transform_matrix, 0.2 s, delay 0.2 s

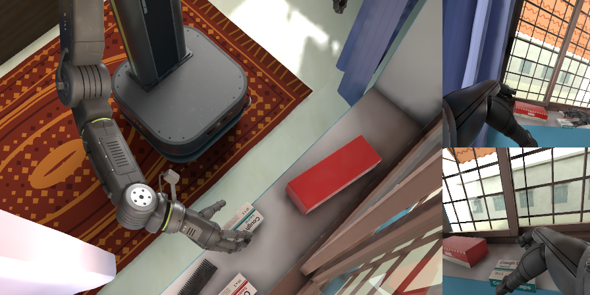R 627 -353 59, 26 76 -59, 96 -15 22, 79, tips 13 -7 104, 18 85 105, 3 85 105, -10 86 102, -23 85 88. L 436 73 200, 30 -84 -44, -94 -20 -27, 81, tips 13 10 103, 18 -89 104, 3 -89 105, -11 -90 102, -24 -88 86. Camera 759 -525 1004, -26 26 -93, 70 71 0
right matrix: -0.078 0.963 0.257 0.627 0.627 -0.153 0.764 -0.353 0.775 0.221 -0.592 0.059; gripper: 0.079; thumb: 0.013 -0.007 0.104; index: 0.018 0.085 0.105; middle: 0.003 0.085 0.105; ring: -0.010 0.086 0.102; little: -0.023 0.085 0.088
left matrix: -0.140 -0.942 0.305 0.436 -0.499 -0.198 -0.843 0.073 0.855 -0.270 -0.443 0.200; gripper: 0.081; thumb: 0.013 0.010 0.103; index: 0.018 -0.089 0.104; middle: 0.003 -0.089 0.105; ring: -0.011 -0.090 0.102; little: -0.024 -0.088 0.086

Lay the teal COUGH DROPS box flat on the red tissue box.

right matrix: -0.143 0.972 0.187 0.641 0.631 -0.056 0.774 -0.335 0.763 0.229 -0.605 0.025; gripper: 0.075; thumb: 0.013 -0.002 0.105; index: 0.018 0.085 0.106; middle: 0.003 0.084 0.105; ring: -0.010 0.083 0.102; little: -0.023 0.083 0.089
left matrix: -0.140 -0.942 0.304 0.435 -0.499 -0.198 -0.844 0.073 0.855 -0.270 -0.443 0.200
